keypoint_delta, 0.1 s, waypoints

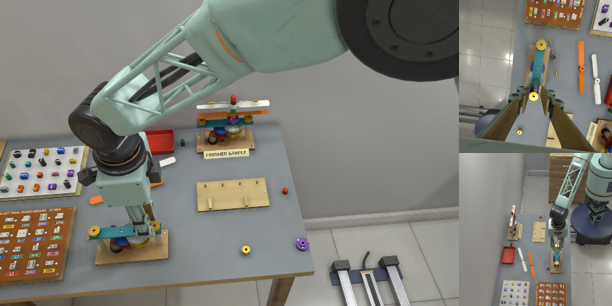R -186 758 412, 2 100 -1, -10 1 100, 31. Base. Camera 879, 0 78 63, 100 -1 0

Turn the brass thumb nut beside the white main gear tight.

R499500501496501508497499499 B500500500
